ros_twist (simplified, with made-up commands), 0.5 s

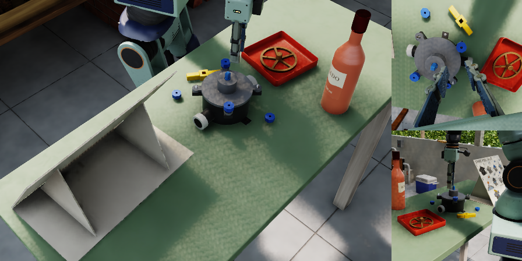R 342 -273 165, 0 -1 -100, -7 100 -1, 39. Camera 590 -1219 992, -23 60 -77, 93 36 0

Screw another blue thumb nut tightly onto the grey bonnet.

twist: {linear: {x: 0.105, y: -0.053, z: -0.010}, angular: {x: 0.00, y: 0.02, z: 1.78}}
gripper: {position: 0.039}
